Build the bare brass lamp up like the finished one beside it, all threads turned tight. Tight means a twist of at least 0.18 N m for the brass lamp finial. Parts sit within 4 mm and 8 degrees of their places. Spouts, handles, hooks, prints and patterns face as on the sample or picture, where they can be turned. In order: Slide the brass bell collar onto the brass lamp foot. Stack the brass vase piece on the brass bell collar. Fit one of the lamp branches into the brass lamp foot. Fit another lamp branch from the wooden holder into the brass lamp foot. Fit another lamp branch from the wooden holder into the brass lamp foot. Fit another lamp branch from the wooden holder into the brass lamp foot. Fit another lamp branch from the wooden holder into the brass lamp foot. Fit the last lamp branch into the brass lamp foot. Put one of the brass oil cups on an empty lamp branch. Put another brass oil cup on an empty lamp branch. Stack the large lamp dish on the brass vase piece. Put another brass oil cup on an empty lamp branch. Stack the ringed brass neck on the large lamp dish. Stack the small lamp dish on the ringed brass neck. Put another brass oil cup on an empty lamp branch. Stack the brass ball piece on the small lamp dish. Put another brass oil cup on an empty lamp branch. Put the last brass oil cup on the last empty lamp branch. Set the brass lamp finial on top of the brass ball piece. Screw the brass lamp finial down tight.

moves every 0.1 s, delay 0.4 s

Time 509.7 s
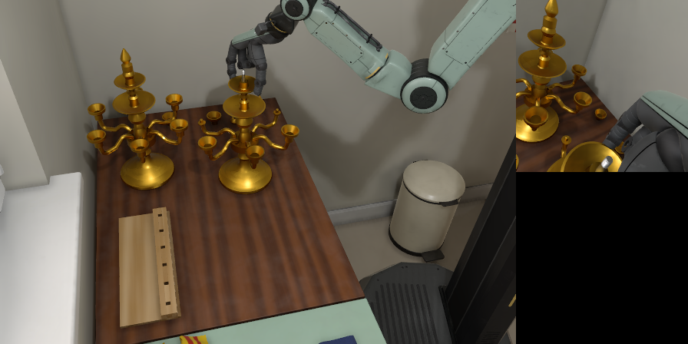C542 R493669528490597480431507572049t519509649i519601650m508554576r487551567e596653500

R485468488501493501500t500499500i500501500m500500507r500500505
R488471490500495500500r500500504
R491476493500497500500m500500503
R495486497r500500501
Ri500499500
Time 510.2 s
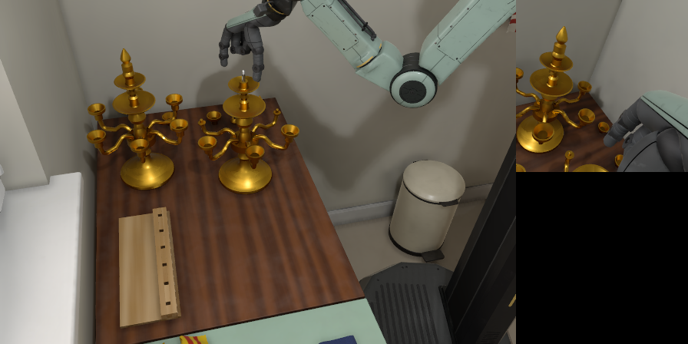C542 R489655524490598481425505566063t519500649i519613650m508553585r487548577e586649501

hold
hold
R500500500 B499500497
B496500486
B491500472
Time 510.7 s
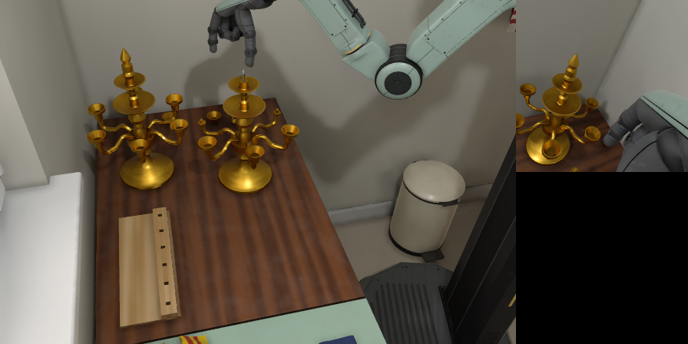C542 R486646522490598481422505562063t519500649i519612650m508553589r487548579e581646502

R502499502 B487500460
B485501451
B484501446
B483501448
B485501453
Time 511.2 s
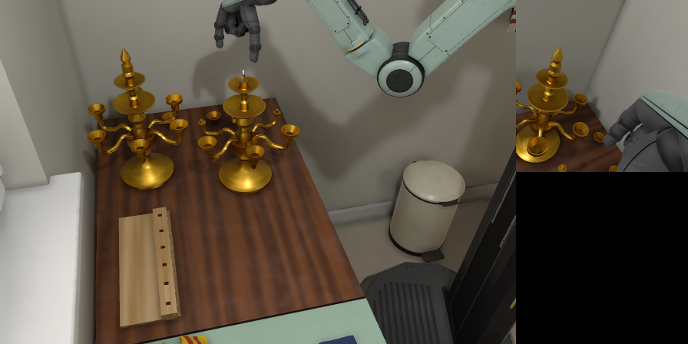C542 R492647534489598482427505568063t519500649i519612650m508553589r487548579e585646507

B488500461
B491500473
B495500486
R498501499 B504500495
B516500495
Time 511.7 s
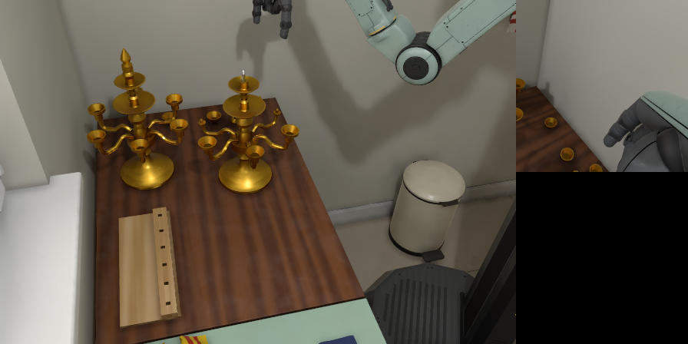C542 R512646562485598484441505581063t519500649i519612650m508553589r487548579e598646518

B528500489
B539500483
B547499479
R499501502 B551499477
B551499479
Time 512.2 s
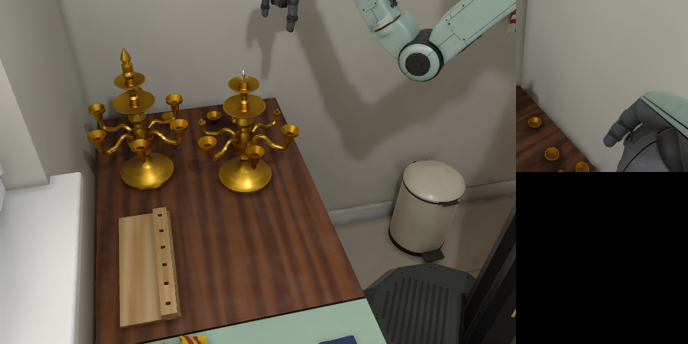C542 R511646570484598485445504583063t519500649i519612650m508553589r487548579e595646522

B547499481
R500499499 B539499483
R501499499 B528500488
B515500494
hold
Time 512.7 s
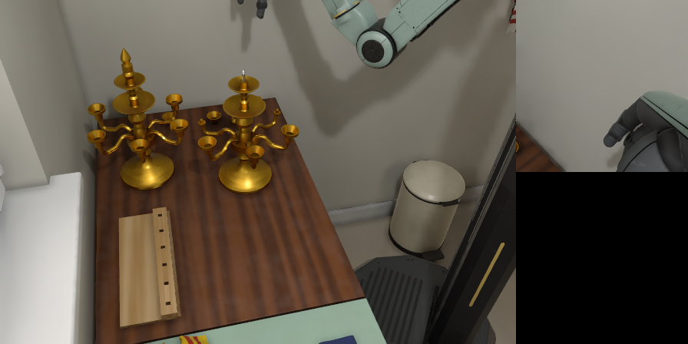C542 R492647592484598486451505587063t519500649i519612650m508553589r487548579e573646538

hold
hold
hold
hold
R495515500t500502500i500498500
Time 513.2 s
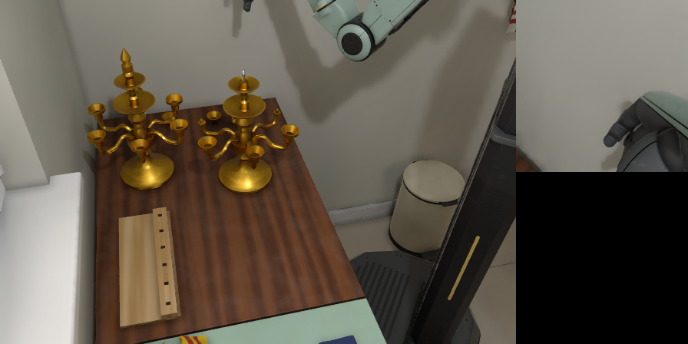C542 R488646599483598486454505588063t519500649i519612650m508553589r487548579e566646543

R493528498t500505500i500495500
R490538497500499500500t500508500i500492500
R487544497501497500500t500510500i500490500
R484550497501496500500t500502500i500499500
R483551498500496501500t500505500i500495500m500500499r500500499
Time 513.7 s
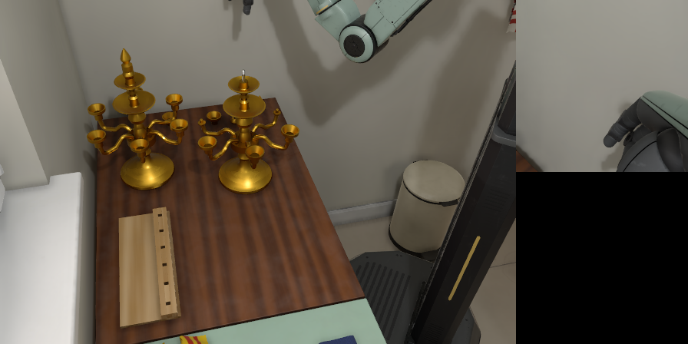C542 R486653599484598486454505588060t519502649i519610650m508553589r487548579e568647541

R483551497501496501500t500501500i500499500m500500501r500500501
R484551497501495501500t500504500i500495500
R484551496501494501500t500501500i500498500m500500501r500500501
R484551496502494501500t500507500i501493500m500500498r500500498
R484551496502493502500t500501500i500499500m500500499r500500499
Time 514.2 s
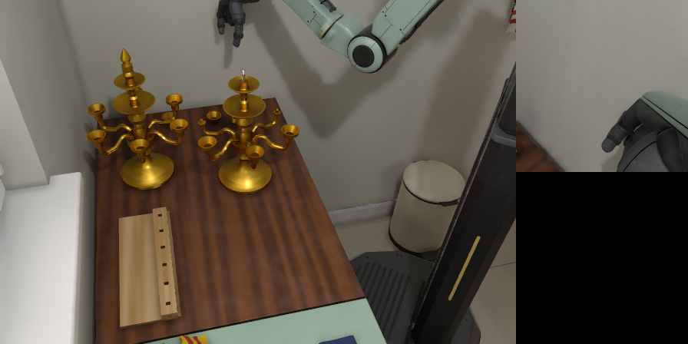C542 R477679597485598485448505585047t520511649i519601650m508553589r487548579e572651535

R485552495502493502500t500502500i500498500
R487552495502494502500i500502500m500500501r500500501
R488551495502495502500i500501500
R491547496502496502500
R494542497502496502500
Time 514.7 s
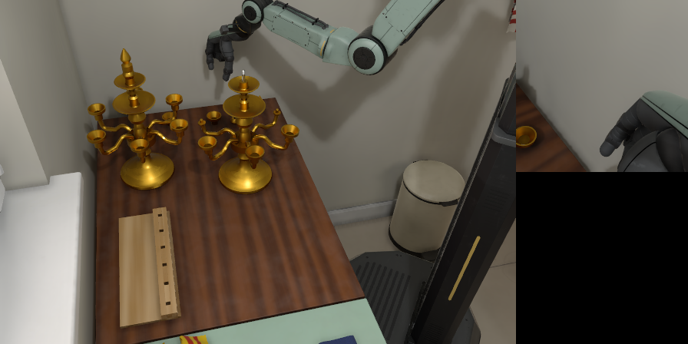C542 R469708595486598485437503578041t520514649i520596650m508553589r487548579e571650535

R496532498501498502500
R498523499
R499513500
R500506500
hold
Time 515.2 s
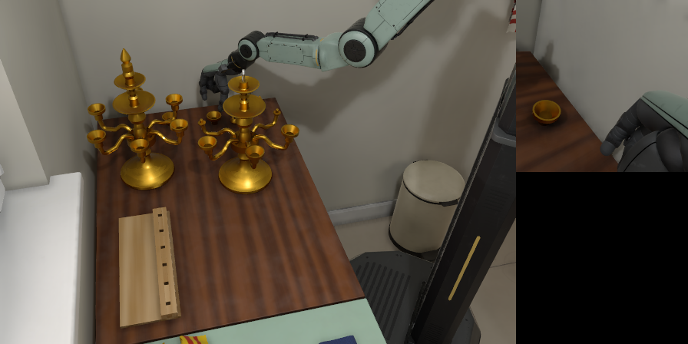C542 R464733592485598486431500573041t519515649i520597650m508553590r487548580e565646538

hold
R502504499500499500500
R504509498
R503511499
R501511500
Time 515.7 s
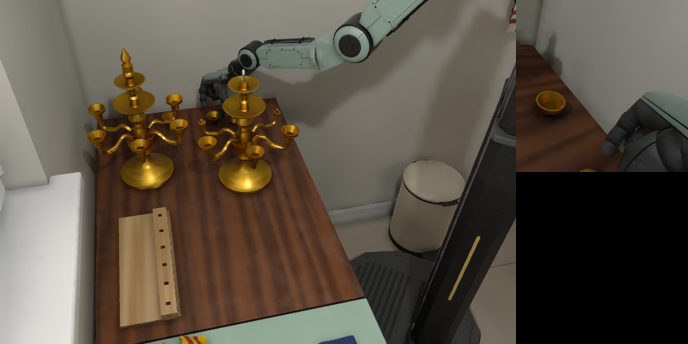C542 R464736592484598486431499573041t519515649i520597650m508553590r487548580e563645539

R500508500
R500504500
hold
hold
Rt500502500i500498500
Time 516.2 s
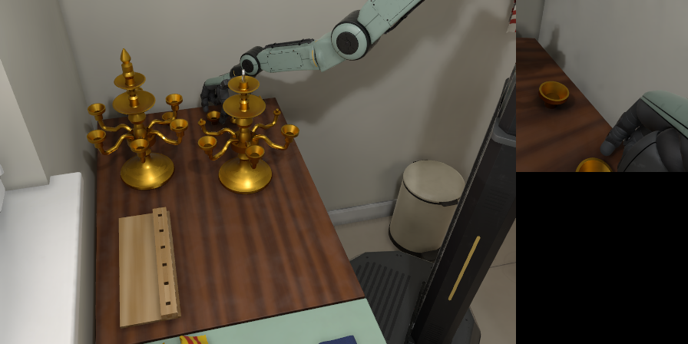C542 R465742592484598486431499572041t519515649i520597650m508553590r487548580e561644541

R500501500t500505500i500495500
hold
R500500500t500504500i500495500
Rt500504500i500495500
Rt500504500i500495500
Rt500504500i500495500
Rt500504500i500495500
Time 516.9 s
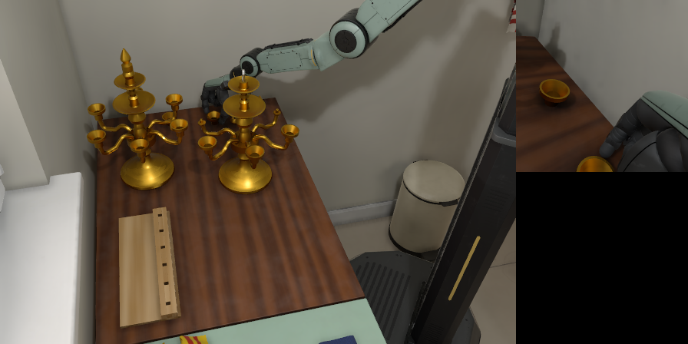C542 R465742592484598486431499572035t520519649i520593650m508553590r487548580e560643541

Rt500499500i500495500
Ri500498500
Rt500504499i500496499m500500499r500500499
Rt501509499i501493499m500500496r500500497
Rr500500496
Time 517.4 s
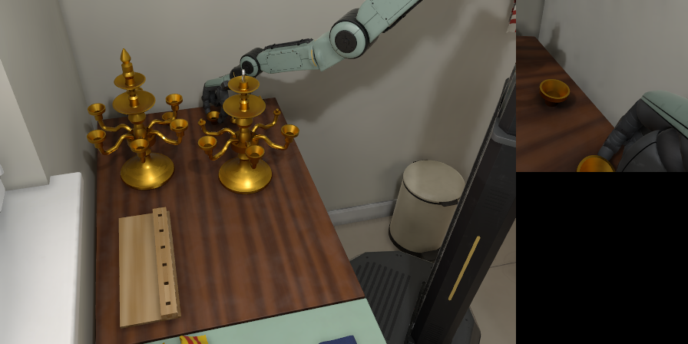C542 R465742592484598486431499572027t519522649i520585650m508553590r487548580e560643541

R500497500t501509499i501492499m500500496r500500496
R500494500m500500496r500500496
R500487500t500508499m500500496r500500497
R502479499500499500500i501492498m500500496r500500497
R505472496500498500500m500500496r500501497
R507469494499497500500
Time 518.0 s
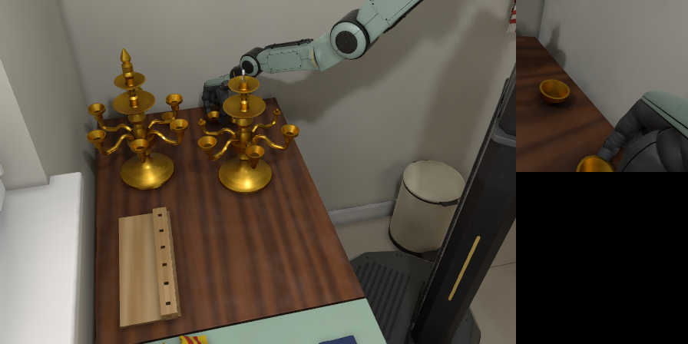C542 R465741592484598486431499572025t520524649i520584650m508553584r487548575e561644541

R510467490499496499500t501508499m500500497r500501497
R512465487498495499500
R513464484498494499500m500501497r500501498
R515462479498493499500
R518460473498492499500r500502499
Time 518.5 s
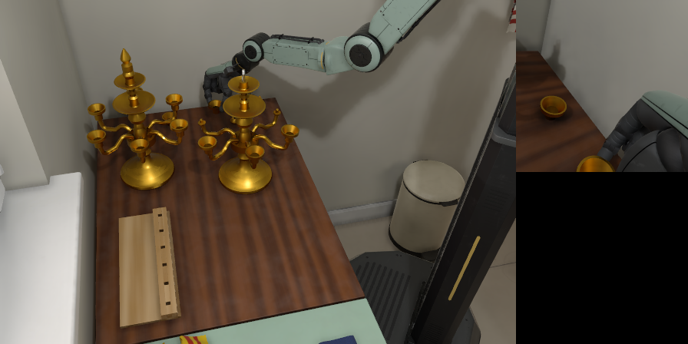C542 R468726589485598485428500569025t519524649i520584650m508553578r487549570e572651534

R518461468498491499500
R517465465498492499500
R515471465498493500500
R513478466498494500500
R509489472499496499500
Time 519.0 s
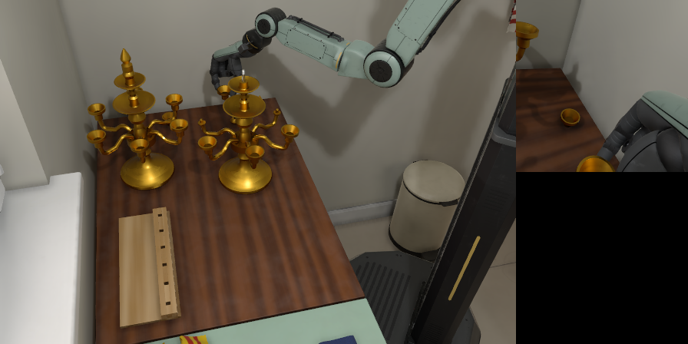C542 R478705576489598481419502559026t519524649i520584650m508554576r487551568e584656526

R506498480499497500500
R502501489
R501501495
hold
hold
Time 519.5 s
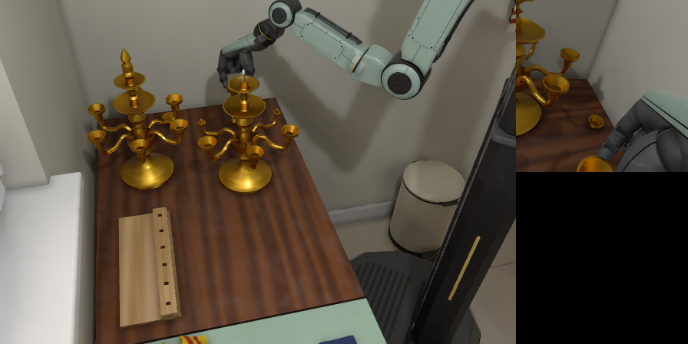C542 R485695560490597479414502551026t519524649i520584650m508554576r487552568e592659520

hold
R499501500498500500500
R499503501
R500503501
R500503500
R500503499
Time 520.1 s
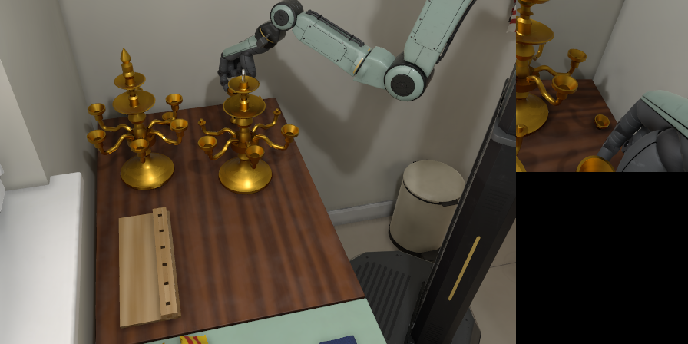C542 R485695559490597478414503551026t519524649i520584650m508554576r487552568e592659519

R500503499
R500504500
R500505500
R500505500
R501503500
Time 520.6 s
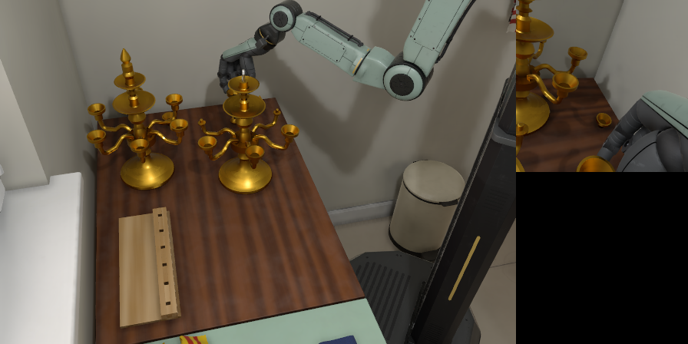C542 R485697559491597477414504551026t519524649i520584650m508554576r487552568e592659519

R501501500
hold
hold
R500500500500499500500t501504499i500496499
Rt500501500i500499500
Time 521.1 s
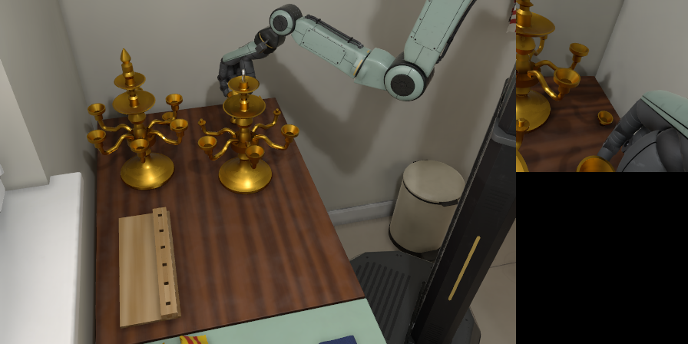C542 R485700559491597477414504551026t519524649i520584650m508554576r487552568e593659519

R500499500t500499500i500501500
R500498500
R500496501t500499500i500501500
R501495502t500499500i500501500
R504498507501499499500t500495500i500505500m500500501r500500501
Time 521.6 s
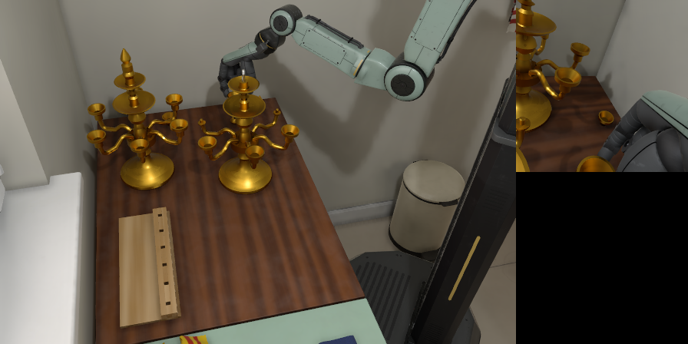C542 R485700559491597477414504550028t519523649i520585650m508554576r487552568e593659519

R506503513502498499500t500493500i500509500m500499506r500498505
R507512519503496498500t500493500i500510500m500498509r500499506
R506521523504495498500m500498509r500499506
R503527526505494498500m500500507r500499506
R500532529507494498500m500501505r500498505
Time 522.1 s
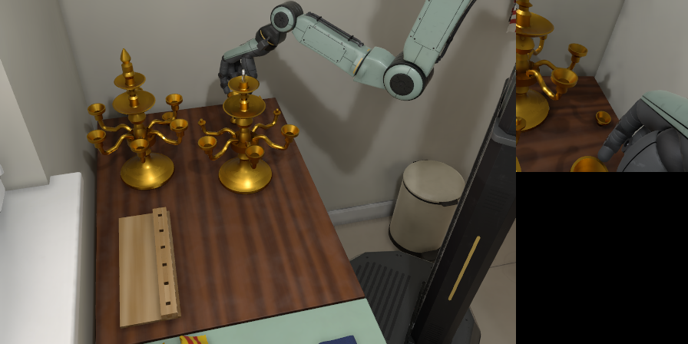C542 R486699562492597478413504549035t519518649i520591650m508553577r487551569e592659520

R496535529507494499500r500499504
R494535528507493499500
R492535528508494499500r500500501
R490535525507494500500
R491533521506495500500
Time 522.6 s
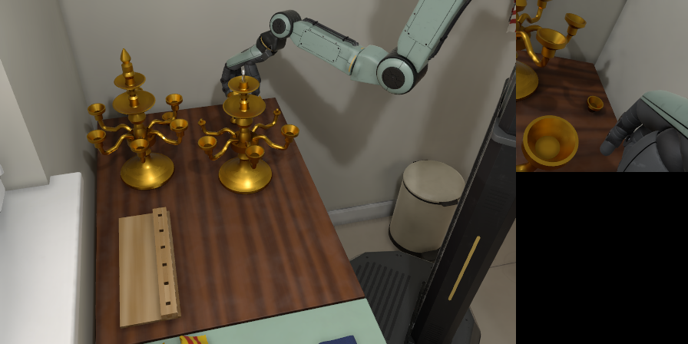C542 R487715577497599487408502539042t519514649i520597650m508553589r487548579e587657526

R492530517505496500500
R494524510504498501500
R497517505503499501500
R499510501
R499504501
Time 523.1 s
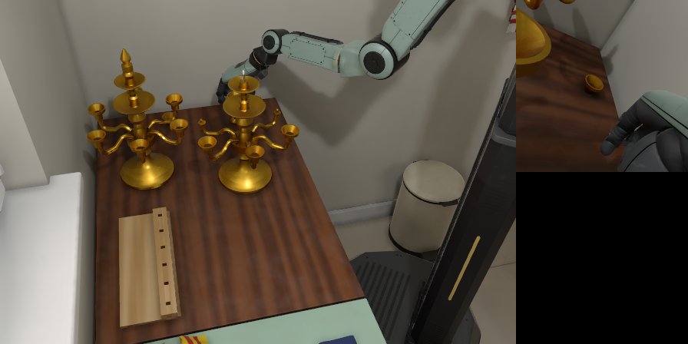C542 R482734590500600498404500528042t519514649i520597650m508553589r487549579e577652536

R499502500
hold
hold
hold
R501505499t501504500i500497500
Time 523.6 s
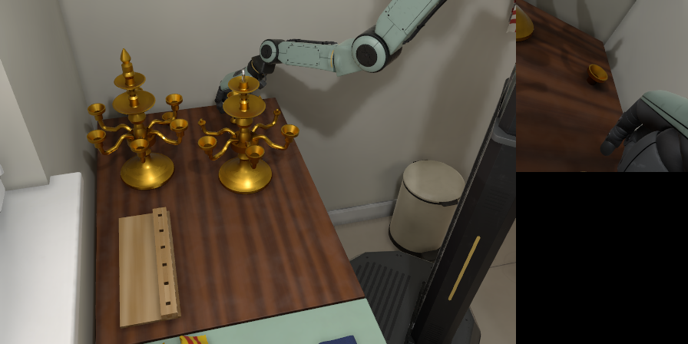C542 R481739592499600500404499528042t519514649i520597650m508553589r487549579e575651538

R501509499t501505500i500495500
R500511499t500505500
R499511500t500504500i500495500
R500508500t500504500i500495500
R500505500t500504500
Rt500501500i500499500
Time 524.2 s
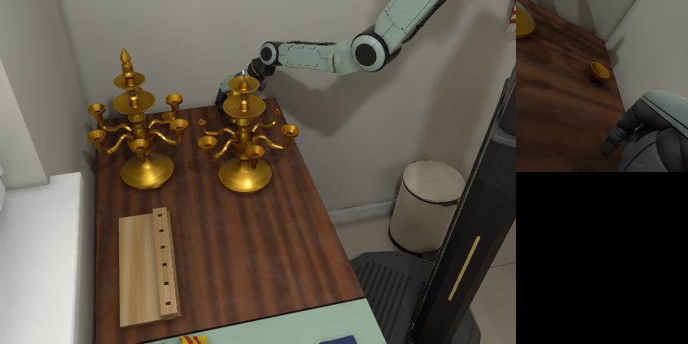C542 R482742592499600500404499528037t520517649i520594650m508553589r487549579e573650539

Rt500505499i500495499m500500499r500500499
Rt500501500i499500500m500500501r500500501
Rt500503500i500497500m499500500r500500499
Rt500500501i500500501m500500501r500500501
Rt500504500i501496500
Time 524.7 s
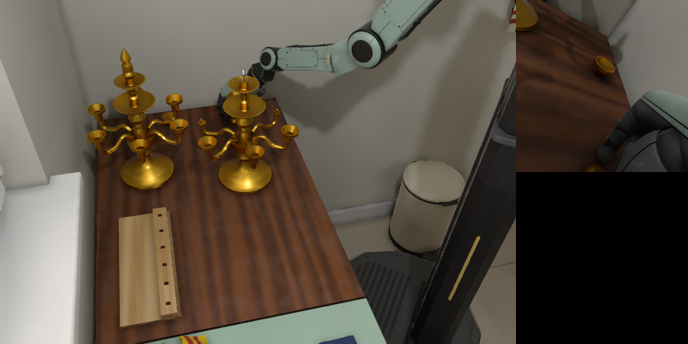C542 R481745592499600501404499528027t520524648i520587650m508553589r487549579e572649540

Rt500505500i500495500
Rt500506500i500494500
Rt500505500i500495500
Rt500504500i501494500
Rt500505500i501494500
Rt500505500i501495500
Rt500503499i500497499
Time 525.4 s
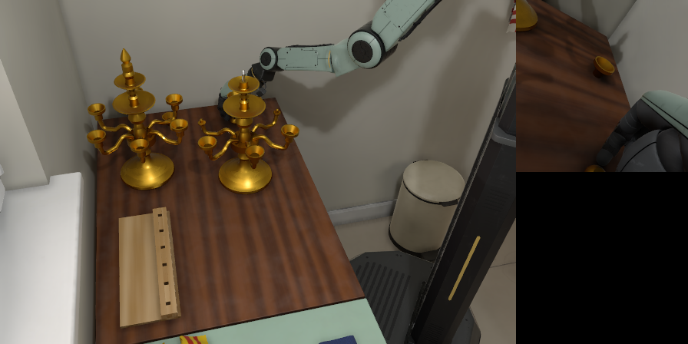C542 R481745592499600501404499528017t520531649i520581650m508552589r487548580e572649540

Rt501507498i501493498m500500498r500500497
Rt501512496i502488496m500499496r500500496
Rt501513497
R500499500t501513497i502487497m500500496r500500496
R500497500m500500496
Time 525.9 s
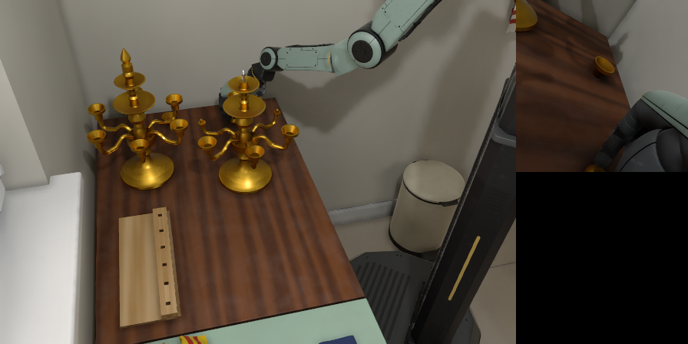C542 R482745592499600500404499528013t520533649i521577650m508553589r487549579e572649540

R500494500m500500496r500500497
R500487499m500500496r500501497
R500479498
R500470496t502513497m500500496r500501497
R501464493
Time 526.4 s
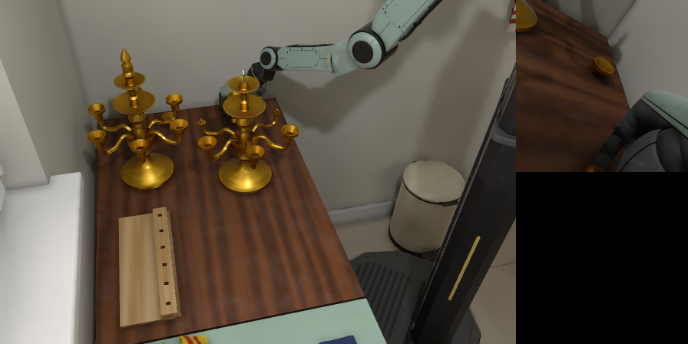C542 R481744592499600500404499528011t519534649i521576650m508552583r487549574e573650539

R501458489499499500500m500501497r500501497
R502455485499498500500
R502454482500497500500
R502455479499497499500m500501499r500501499
R502455477499497499500t502514497i501487496
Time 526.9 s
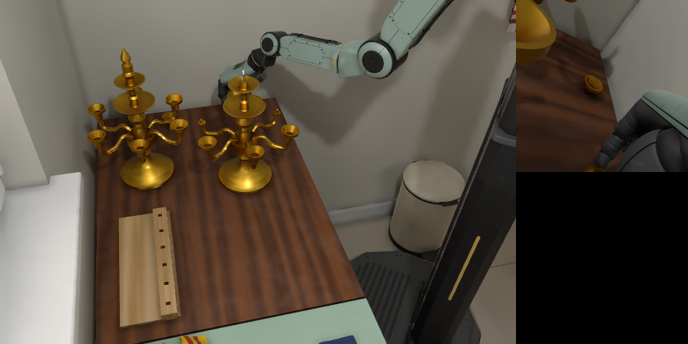C542 R482727588498600500404498527011t519534649i521576650m509552577r487550569e580654533

R503457475499497499500
R503458473499496499500
R504459471499496499500
R504459470499496500500
R504460469499496500500
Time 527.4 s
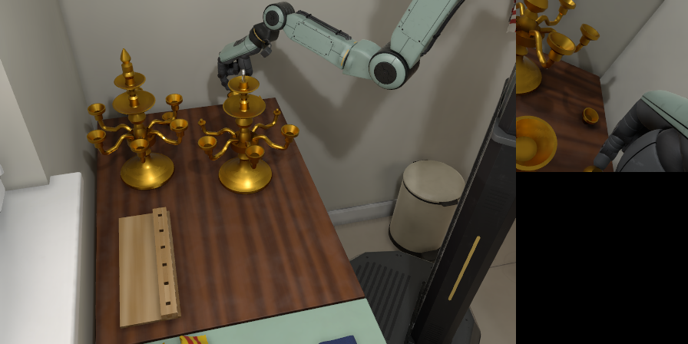C542 R484702577499600500402499522010t520535649i521575650m508554576r487551567e585657526

R504462467499496499500
R504463467499496499500
R504463466499495500500
R505464464499495500500
R505466463500495499500
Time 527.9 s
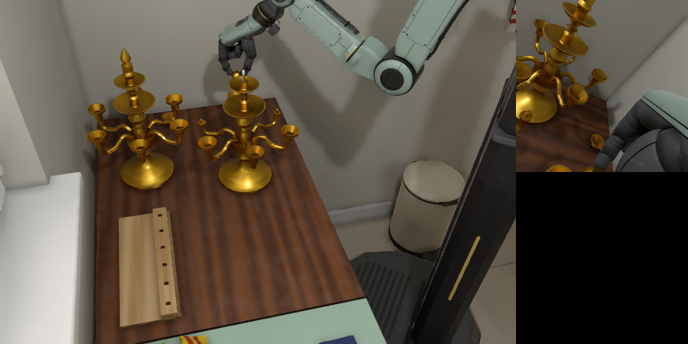C542 R487679560499600500401499515010t520535649i521575650m509554576r487551567e587658522

R505468463500495499500
R504472465499496500500
R504478468499496500500
R503487474
R502495482499498500500
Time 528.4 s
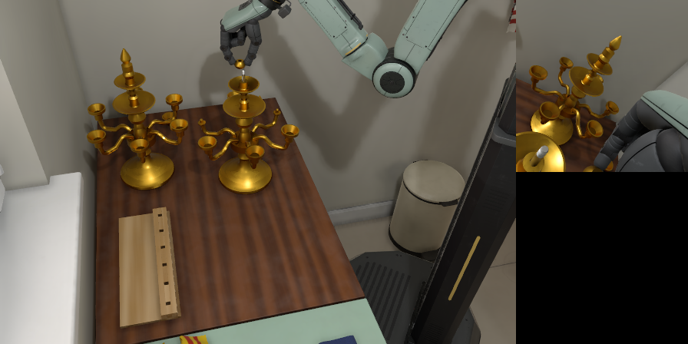C542 R490660540498600501400498507010t520535649i521575650m509554576r487551567e584657519

R501499490
R501499495
hold
hold
hold
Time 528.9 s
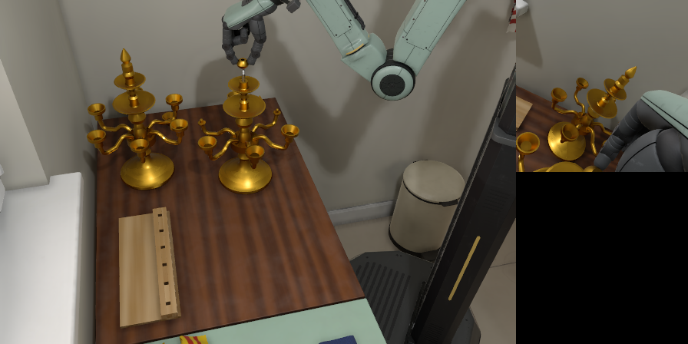C542 R492654528498600500400498502010t520535649i521575650m509554576r487551567e583657517

R500500500499499499500
R500501500499499498500
R500502500
R500503500
R500503500
R500503500
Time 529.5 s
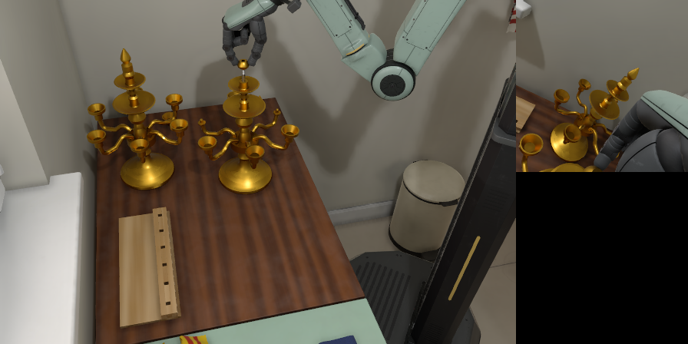C542 R492654527499600499400499502010t520535649i521575650m509554576r487551567e582657517

R500505500
R500507500
R500510500
R500512499
R501511499
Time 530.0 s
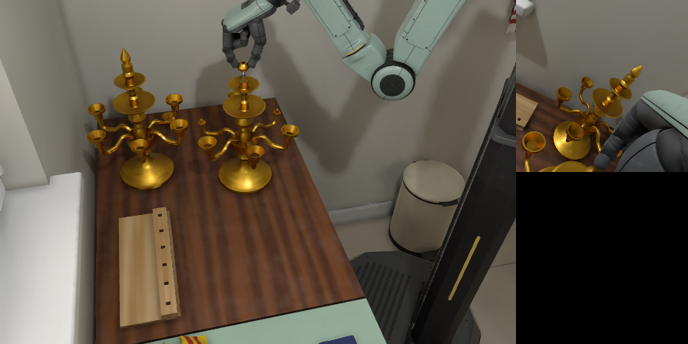C542 R492655527500600499400500502010t520535649i521575650m509554576r487551567e583657517

R500509500
R500507500
R500504500
R500502500
hold
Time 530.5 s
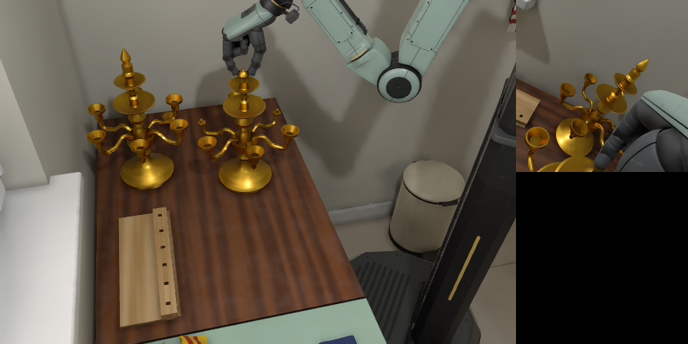C542 R492661527500600499400500501010t520535649i521575650m509554576r487551567e587658516

hold
Rt502507498i501493498
Rt501500500i500499500
R500499500t500499500i500501500
hold
